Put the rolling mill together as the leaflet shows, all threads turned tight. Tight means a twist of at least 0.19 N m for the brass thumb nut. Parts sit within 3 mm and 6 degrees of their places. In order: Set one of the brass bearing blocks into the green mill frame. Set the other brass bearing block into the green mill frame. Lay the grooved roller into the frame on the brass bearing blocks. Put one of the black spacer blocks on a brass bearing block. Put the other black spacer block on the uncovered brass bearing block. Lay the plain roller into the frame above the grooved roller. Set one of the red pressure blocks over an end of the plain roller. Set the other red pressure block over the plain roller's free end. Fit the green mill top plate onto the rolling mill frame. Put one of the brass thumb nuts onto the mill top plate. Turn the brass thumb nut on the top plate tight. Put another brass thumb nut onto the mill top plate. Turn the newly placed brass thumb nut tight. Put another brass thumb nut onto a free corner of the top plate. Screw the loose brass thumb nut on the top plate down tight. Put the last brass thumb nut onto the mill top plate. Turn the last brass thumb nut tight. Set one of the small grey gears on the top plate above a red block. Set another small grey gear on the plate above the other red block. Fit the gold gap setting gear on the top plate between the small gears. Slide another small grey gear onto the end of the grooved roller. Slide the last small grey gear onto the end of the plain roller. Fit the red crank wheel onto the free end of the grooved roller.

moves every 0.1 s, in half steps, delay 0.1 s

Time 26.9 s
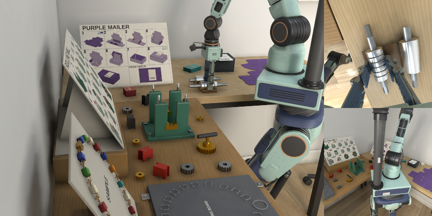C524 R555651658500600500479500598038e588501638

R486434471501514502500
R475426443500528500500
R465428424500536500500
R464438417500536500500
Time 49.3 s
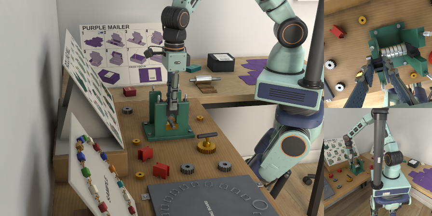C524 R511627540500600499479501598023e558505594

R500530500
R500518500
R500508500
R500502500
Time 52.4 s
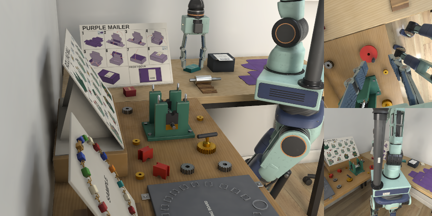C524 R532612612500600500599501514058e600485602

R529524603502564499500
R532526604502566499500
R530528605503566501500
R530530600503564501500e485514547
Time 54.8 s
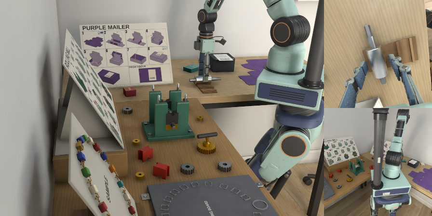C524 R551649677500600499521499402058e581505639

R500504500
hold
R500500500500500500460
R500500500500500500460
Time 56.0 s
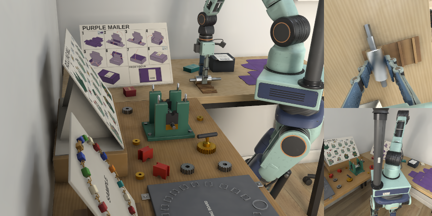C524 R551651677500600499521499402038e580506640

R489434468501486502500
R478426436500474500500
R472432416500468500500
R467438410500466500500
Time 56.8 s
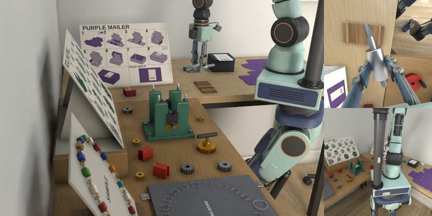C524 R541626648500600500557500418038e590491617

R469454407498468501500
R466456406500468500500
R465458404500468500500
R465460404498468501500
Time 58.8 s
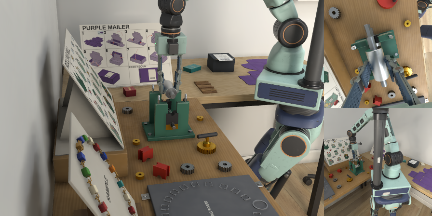C524 R508617552501600501598499521038e569497592

hold
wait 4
R501494502
hold
hold
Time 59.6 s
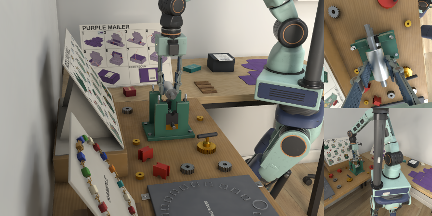C524 R508617553501600500598499521038e569497593

hold
R502504499
R501514497
R500518500
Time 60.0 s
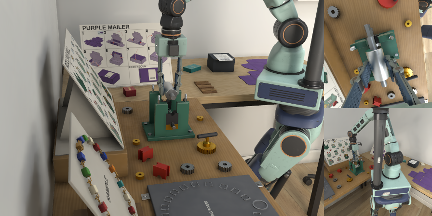C524 R508618553501600500598499521038e569497593

R500514500
R500516500
R500524500
R501532502
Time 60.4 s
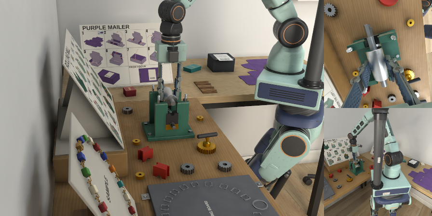C524 R508624552500600500598499521038e566499592

R502534499
R502528499
R500516500
hold
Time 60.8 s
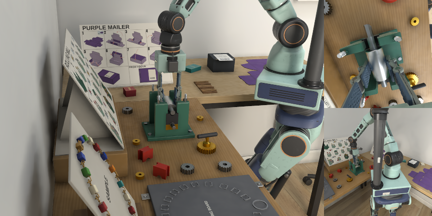C524 R508632552501600500598499521038e562502591

R503496501
hold
hold
R500498500500500500510
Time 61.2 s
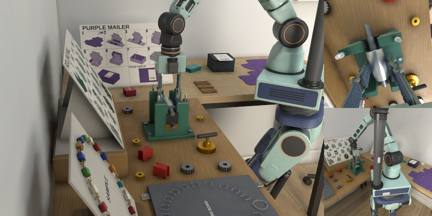C524 R508632552500600500598500521038e561502591

hold
hold
hold
hold
hold
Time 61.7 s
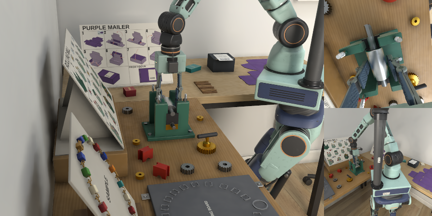C524 R508632552500600500598500521049e561502591

hold
R500478500e511492511
R500452500
R501424502500498500500
R501410493500496500487
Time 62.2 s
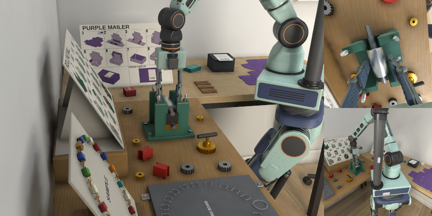C524 R508627552500600500598500521049e564501592

R497414471500486500500
R496432443500474500500
R494460416500470500500
R491488400500470500500
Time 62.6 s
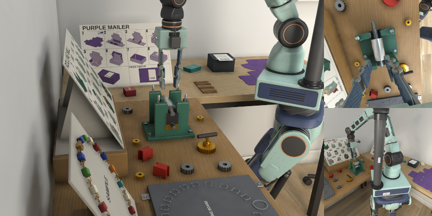C524 R508609546500600500595500531035e571496591

R489512394500470500500e447538461
R490524396500470500500
R492532402500470500500
R493538403500470500500
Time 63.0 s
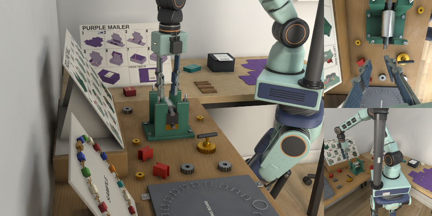C524 R506610524500600500585500552036e561503583

R492546406498470501500
R493552408498468501500
R492556412498470501500
R493562414499470503500
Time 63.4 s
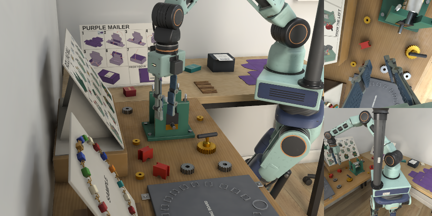C524 R505619503501600501571499571036e552516569

R492566423499470503500
R494564433498472501500
R495556450498478501500e484558466
R495540467499486503500
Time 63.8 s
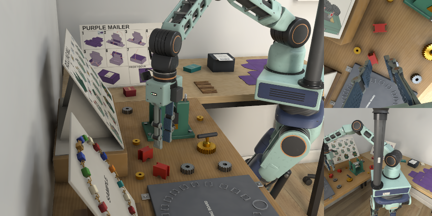C524 R503633486501600501553499585036e547531555

R496520484
R498506496496498502500
R501500502
hold
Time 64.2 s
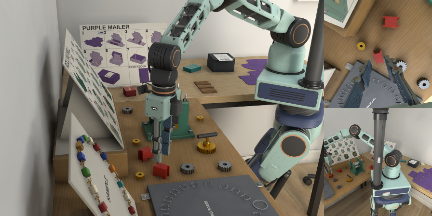C524 R503639482500600500547500588036e545537552

hold
hold
R500514500
R502528499502500499500
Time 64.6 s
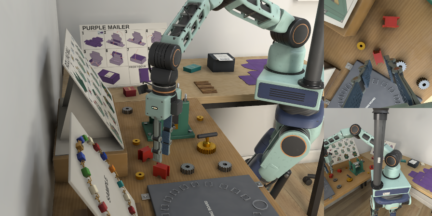C524 R503639482500600500547500588036e545536553

R502538499
R500538500
R499532503500502500500
R501522502
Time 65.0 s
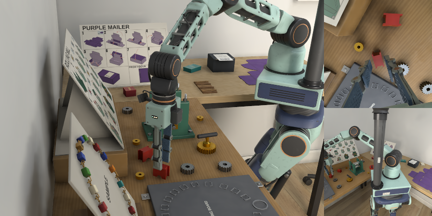C524 R503646482500600501547499588036e544540551

R500510500
hold
hold
R500500500500500500464
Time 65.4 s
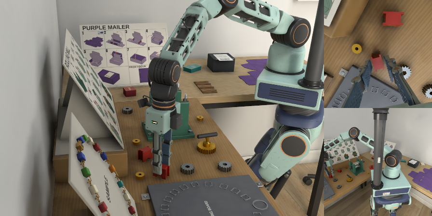C524 R503649482500600501548499588036e544542551

hold
hold
hold
hold
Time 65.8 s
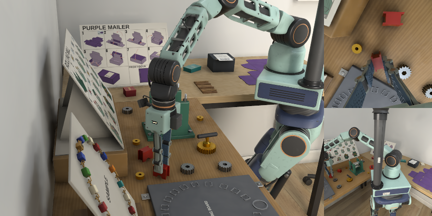C524 R503649482500600501548499588023e544542551

hold
hold
hold
R500480504500496500500
R502458514500490500500
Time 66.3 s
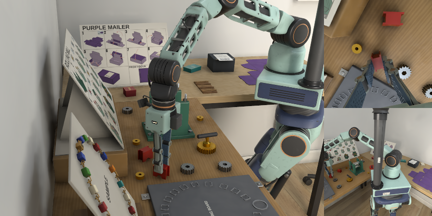C524 R503649482500600501548499588023e544542551

R505440535500484500500
R509436555499476498500e501442560
R508434568499472498500
R509436576502472499500
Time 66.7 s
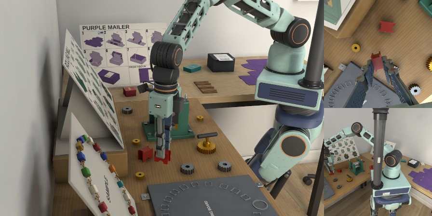C524 R504638489500600500537500593023e545531559

R511438580502472499500
R513442579501472497500
R512446582501472497500
R512450583502472499500e525456572
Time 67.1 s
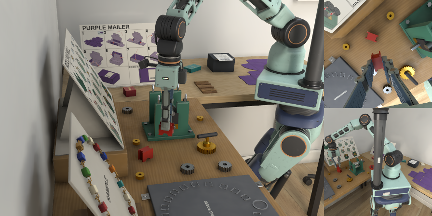C524 R506624506500600499516501599023e549517575

R511452586502472499500
R510456589501472497500
R511466586501472497500
R512476582502476499500
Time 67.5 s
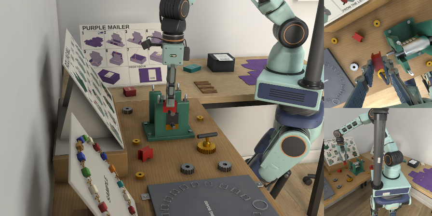C524 R509614525500600499495501600023e556507591

R508488568502480499500
R506498545501486497500
R502502521
R502500506500498500500
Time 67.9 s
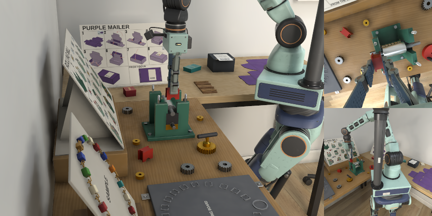C524 R511610539500600499479501598023e563502600

hold
hold
hold
hold
R497500499
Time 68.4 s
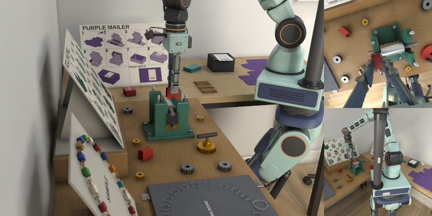C524 R511610540500600499479501598023e563502601

hold
hold
hold
R502510499
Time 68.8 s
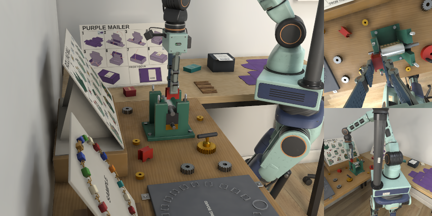C524 R511611540500600499479501598023e563502600

R502520499
R500520500
R500516500e488508503
R500518500e487510501
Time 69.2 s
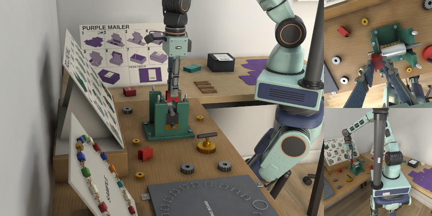C524 R511614540500600499479501598023e562503600

R500524500e488510498
R500530500e488512496
R500536500e485512495
R500530500e488510496
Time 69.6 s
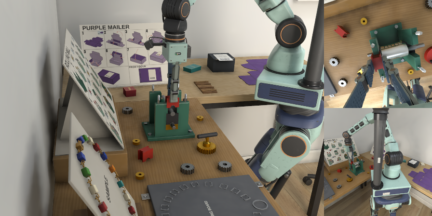C524 R511619540500600500479501598023e559505600

R500518500501500502500e490506497
R500508500e496504500
Re499502498
hold
